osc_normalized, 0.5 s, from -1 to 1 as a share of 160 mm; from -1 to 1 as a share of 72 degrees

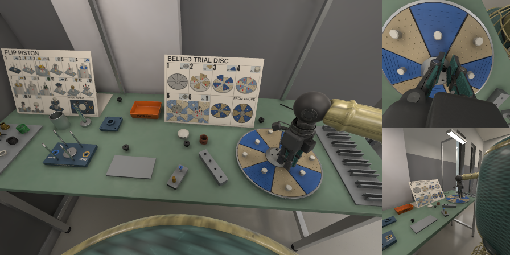R 556 -209 57, -9 -9 -99, -72 70 0, 16. Base. Head 17 47. Camera 127 22 600, 66 20 -73, 29 -96 0

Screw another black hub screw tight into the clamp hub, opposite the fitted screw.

[0.007, -0.009, -0.002, -0.005, -0.001, 0.065, 1.00, 0.000, 0.000, 0.000, 0.000, 0.000]
